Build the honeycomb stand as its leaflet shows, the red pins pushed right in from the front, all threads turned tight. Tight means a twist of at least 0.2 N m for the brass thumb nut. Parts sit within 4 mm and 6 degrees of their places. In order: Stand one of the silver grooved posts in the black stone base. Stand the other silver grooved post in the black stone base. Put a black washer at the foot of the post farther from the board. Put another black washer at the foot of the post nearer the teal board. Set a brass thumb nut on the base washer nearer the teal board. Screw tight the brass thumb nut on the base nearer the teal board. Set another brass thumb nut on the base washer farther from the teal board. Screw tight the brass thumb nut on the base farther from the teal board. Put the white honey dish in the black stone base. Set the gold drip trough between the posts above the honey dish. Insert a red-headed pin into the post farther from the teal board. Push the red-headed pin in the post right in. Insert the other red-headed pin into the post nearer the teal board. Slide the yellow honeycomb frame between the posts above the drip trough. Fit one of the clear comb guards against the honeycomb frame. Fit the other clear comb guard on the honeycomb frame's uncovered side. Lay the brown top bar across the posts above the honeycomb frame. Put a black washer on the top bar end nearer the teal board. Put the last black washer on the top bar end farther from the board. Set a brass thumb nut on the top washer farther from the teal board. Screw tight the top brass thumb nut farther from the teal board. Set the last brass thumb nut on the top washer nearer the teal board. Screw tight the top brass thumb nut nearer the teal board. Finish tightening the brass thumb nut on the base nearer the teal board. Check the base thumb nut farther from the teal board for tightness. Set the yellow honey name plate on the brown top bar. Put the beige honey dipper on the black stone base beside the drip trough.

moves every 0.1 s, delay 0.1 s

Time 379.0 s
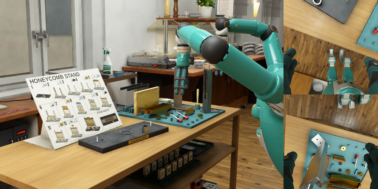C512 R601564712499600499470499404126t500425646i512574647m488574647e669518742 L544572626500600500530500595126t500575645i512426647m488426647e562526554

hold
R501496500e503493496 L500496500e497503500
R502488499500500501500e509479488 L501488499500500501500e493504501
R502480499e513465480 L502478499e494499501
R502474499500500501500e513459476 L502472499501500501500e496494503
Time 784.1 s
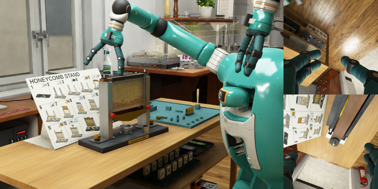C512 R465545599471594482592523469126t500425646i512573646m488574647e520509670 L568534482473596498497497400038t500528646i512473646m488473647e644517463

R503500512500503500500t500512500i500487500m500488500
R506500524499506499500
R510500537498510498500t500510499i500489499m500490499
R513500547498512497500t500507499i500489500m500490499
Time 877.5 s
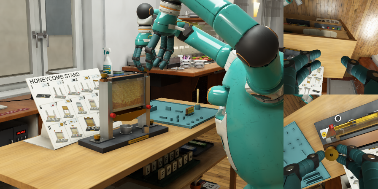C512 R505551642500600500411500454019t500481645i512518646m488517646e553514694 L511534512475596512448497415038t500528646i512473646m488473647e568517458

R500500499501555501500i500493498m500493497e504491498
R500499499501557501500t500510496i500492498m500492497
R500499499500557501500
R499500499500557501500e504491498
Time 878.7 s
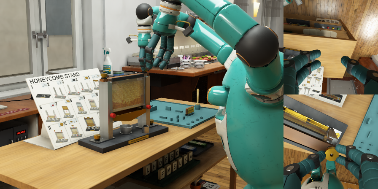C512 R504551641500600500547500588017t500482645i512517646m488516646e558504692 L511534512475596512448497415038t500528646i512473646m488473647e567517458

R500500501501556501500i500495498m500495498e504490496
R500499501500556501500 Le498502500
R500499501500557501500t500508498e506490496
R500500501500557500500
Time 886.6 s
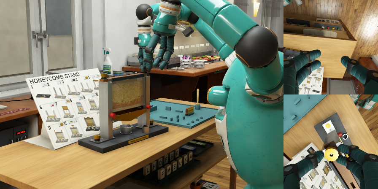C512 R504551642500600500555500416024t500478645i512522647m488517645e562496688 L511534512475596512448497415038t500528646i512473646m488473647e567518458

R501500500500466499500t500504500i500495500
Rt500504500i500495500m500504501
Rt500504500i500495500m500502501
Rt500502499i500498499m500500501
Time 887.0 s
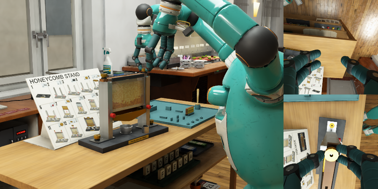C512 R504551642500600500584500445021t500481645i512518647m488520646e561497688 L511534512475596512448497415038t500528646i512473646m488473647e567518458

Rt500511496i500492497m500492498
Rt500519491i500486494m500485495
R500500499t500523489i500482493m500483494
R500500499500504500500t500524488i500481492m500485494
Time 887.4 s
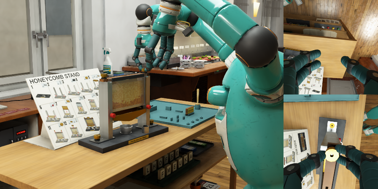C512 R504551642500600500583500445016t500483644i512516646m488517645e561497688 L511534512475596512448497415038t500528646i512473646m488473647e567518458

R500500499500524501500t500524488i500481492m500485494
R500500500500546501500t500525488i500480492m500484494
R501499500500556501500
R500499499501559501500m500483493e506488492
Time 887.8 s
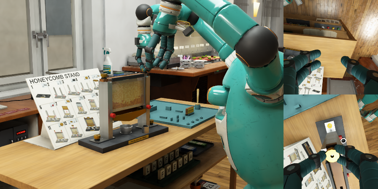C512 R504551642500600500541500409015t500484644i512515646m488517645e563495688 L511534512475596512448497415038t500528646i512473646m488473647e567518458

R500500499501560501500
R497499499500556502500i500485494m500480492
R495499500500535502500t500522488i500490495m500478491
R494499501500514501500t500522489i500495497m500476491
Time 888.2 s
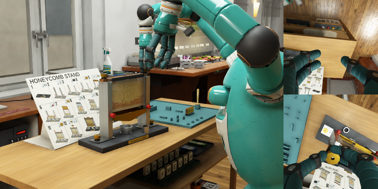C512 R506551642501600500473500404011t500485644i512506644m488522646e565491685 L511533512475596512448497415038t500528646i512473646m488473647e567518458

R494499501500504501500t500521490i500498499
hold
Rt500515493i500500499m500481494
Rt500505498i500500499m500493499
Rt500499500i500501500m500501500
Rt500498500i500502500m500502500
Rt500497499i500504500m500503499
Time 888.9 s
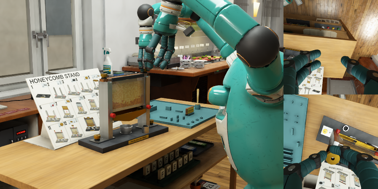C512 R506551642501600500468500405014t500484645i512506643m488523647e565491685 L511533512475596512448497415038t500528646i512473646m488473647e567518458

Rt500496500i500505501m500504500
Rt500494501i500515503m500504500
Ri500519503m500502500
Rt500496501i500522504m500498500
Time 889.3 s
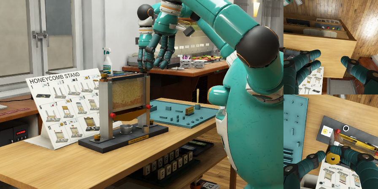C512 R506552642501600500468500405022t500479645i512509643m488527647e565491685 L511533512475596512448497415038t500528646i512473646m488473647e567518458

Ri500519502m500496500
Ri500507501
Ri500498500
Ri500494500
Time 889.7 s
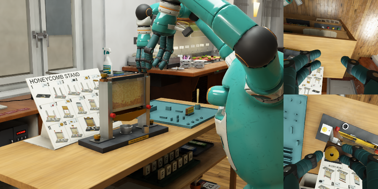C512 R504551642500600500467500406033t500477645i512530647m488524647e565491685 L510534512475596512448497415038t500528646i512473646m488473647e567518458

Ri500494500
hold
hold
R500500500
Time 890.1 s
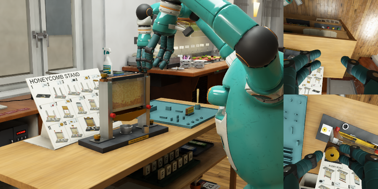C512 R504551642500600500467500406030t500476645i512523647m488523647e565491685 L511534512475596512448497415038t500528646i512473646m488473647e567518458

R500494500t500499500
R500484500
R504478498500496500500e507492496
R512479496500489501500
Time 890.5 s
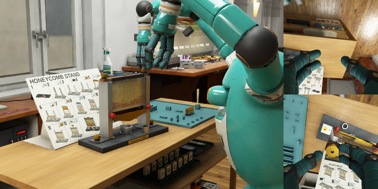C512 R505547642500600500468500405030t500476645i512523647m488523647e566490684 L511534512475596512448497415038t500528646i512473646m488473647e567518458

R522489493499480502500
R532505491498470502500
R531520493497463503500e510518529
R520531500498461504500
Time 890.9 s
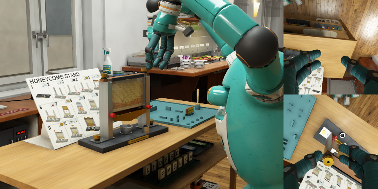C512 R517547638496600497512497401031t500475645i512523647m488523647e572492692 L511533512475596512448497415038t500528646i512473646m488473647e567518458

R508540507498460504500
R499546511499460505500
R495548513500460506500
R494548514500460506500
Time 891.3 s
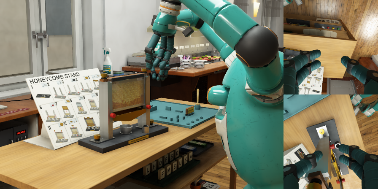C512 R518566643491599492566500425031t500475645i512523647m488523647e573503703 L511534512475596512448497415038t500528646i512473646m488473647e567518458

R495548515501460507500e503522516
R495549514501460508500e503521514
R494547513501461507500e501521513
R494545512501465506500e498520510
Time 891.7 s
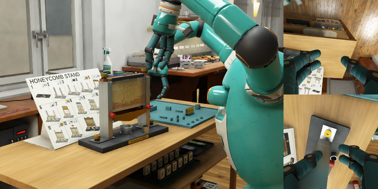C512 R515585648486598487595509469031t500475645i512523647m488523647e573510708 L511534512475596512448497415038t500528646i512473646m488473647e567518458

R495537508501474505500e496514505
R497527502501487503500
R498515499
R499508499500500500500
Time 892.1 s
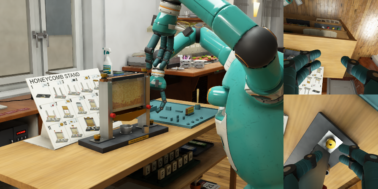C512 R513600651484597484599516500031t500475645i512523647m488523647e571517710 L511534512475596512448497415038t500528646i512473646m488473647e567518458

hold
hold
R500500500
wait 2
R498507500
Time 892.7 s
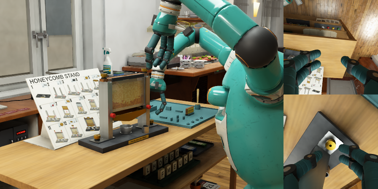C512 R513601650485597484599516499031t500475645i512523647m488523647e570518710 L511534512475596512448497415038t500528646i512473646m488473647e567518458

R496515499
R496518498
R496516498
R498515498
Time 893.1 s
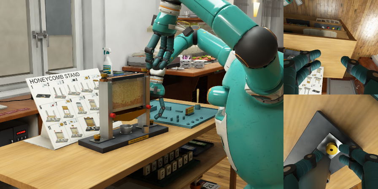C512 R511608650485598484599515499031t500475645i512523647m488523647e567520709 L511534512475596512448497415038t500528646i512473646m488473647e567518458

R499512498
R499507499
hold
R500500500
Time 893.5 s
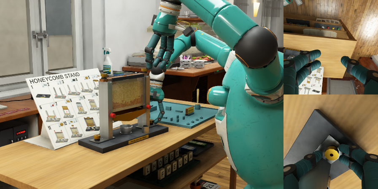C512 R511611649485598484599515499031t500475645i512523647m488523647e565521708 L511534512475596512448497415038t500528646i512473646m488473647e567518458

hold
Rt500504500i500496500m500496500
Rt500510500i500495500m500490500
Rt500505500i500495500m500495500
Rt500505500i500500499m500495500
Rt500504499i500495499m500497499
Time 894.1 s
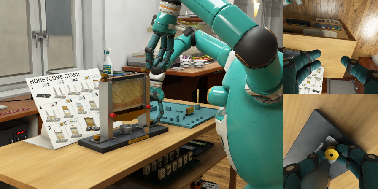C512 R511611649485598484599515499020t500481646i512521647m488517647e565521708 L511534512475596512448497415038t500528646i512473646m488473647e567518458

Rt500515494i500487496m500489496
Rt500523489i500480493m500483493
Rt500518491i500484494m500487494
R500500500499503500500t500518492m500487495
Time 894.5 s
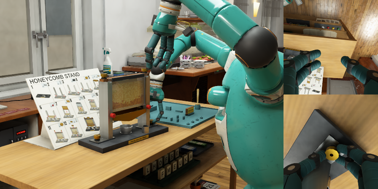C512 R511611649485598484599515499017t500483645i512519646m488515646e565521708 L511534512475596512448497415038t500528646i512473646m488473647e567518458

R500499501496524497500
R499499502493546493500e501496499
R500500502492555491500t500521490i500483494m500485494
R501500504492557491500t500523489i500480493
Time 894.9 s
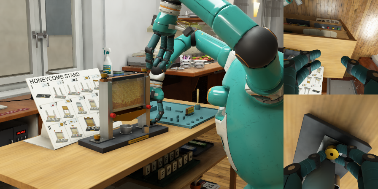C512 R510611649484597483589507455014t500484645i512519646m488512645e565520707 L511533512475596512448497414038t500528646i512473646m488473647e567518458

R502501504491558491500t500524488i500478492m500488495e502497500
R503501504492555491500t500523488m500490496e501496499
R503501502495535494500t500522489i500478491m500490496e500498499
Rt500520490i500480492
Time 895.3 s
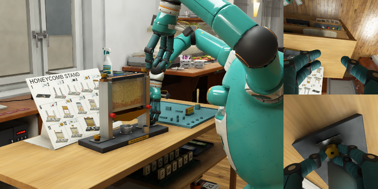C512 R510611650484597484531489406014t500485644i512520647m488512645e565520707 L510534512476596512448497415038t500528646i512473646m488473647e567518458

Ri500479492
Rt500519491
Rt500515493i500484494m500490496
Rt500505498i500495498m500497499
Rt500499500i500501500m500501500
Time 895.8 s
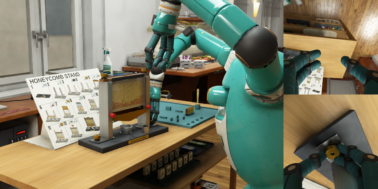C512 R510611650484597484527489404015t500484645i512520647m488513646e565519707 L511534512475596512448497415038t500528646i512473647m488473647e567518458

Rt500498500i500502500m500502500
Rt500498500i500503500m500504500
Rt500497500i500504500m500504500
Rt500497500m500504500
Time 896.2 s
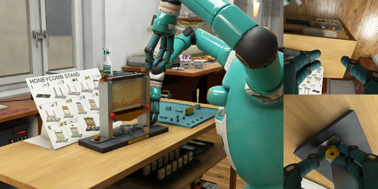C512 R510611650484597484526488404021t500481645i512522647m488517646e565519707 L511534512475596512448497415038t500528646i512473646m488473647e567518458

Ri500501500
Rt500498500i500499500m500503500
Rt500498500m500503500
R500500500500497501500i500498499
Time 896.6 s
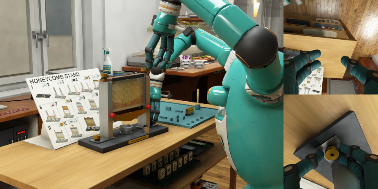C512 R511611650485597484526488404027t500478645i512524647m488521646e565519707 L511534512475596512448497415038t500528646i512473646m488473647e567518458

R500500500503477504500
R501500500507454507500
R501500499509445508500t500499500e499501500
R500500499509444509500
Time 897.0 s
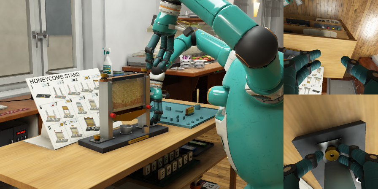C512 R511611650484597484567498425028t500477645i512522646m488522646e565520708 L511534512475596512448497415038t500528646i512473646m488473647e567518458

R500500499509443509500
R501500499508447508500t500503500i500497500m500497500e500501500
R500500499505467505500t500506500i500496500m500496500
R500500500502488502500t500504500
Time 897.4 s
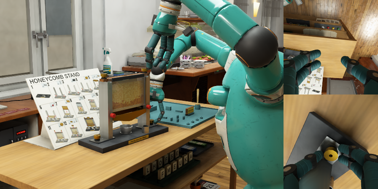C512 R511611650484597484599515495026t500478645i512521646m488521646e565521708 L511533512475596512448497415038t500528646i512473646m488473647e567518458

Rt500504500i500496500m500496500
Rt500499500i500496500m500496500
Ri500501500m500496500
Rt500504499i500497499m500498499
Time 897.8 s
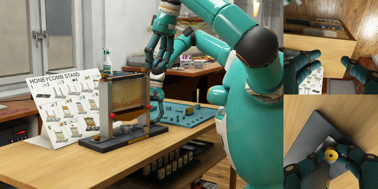C512 R511611650485597484599516500021t500479645i512519647m488516646e565521708 L511534512475596512448497415038t500528646i512473646m488473647e567517458

Rt500516494i500490496m500492496
Rt500525489i500482493m500485493
Rt500519492i500486495m500488496
R500499500499504499500i500486495m500488496
R500499501496524496500t500520491i500484494m500486495
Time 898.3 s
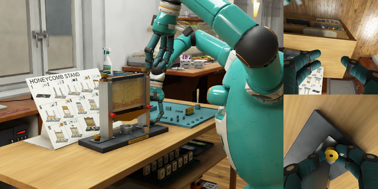C512 R511611650485597484599516500017t500482645i512518646m488515645e565521708 L511534512475596512448497415038t500528646i512473646m488473647e567517458

R500500501493546493500t500523489i500482493m500484493
R500500502492556492500t500525487i500480492m500481492e501495499
R501500502491557492500m500483493
R500499500491557492500i500485494m500480492
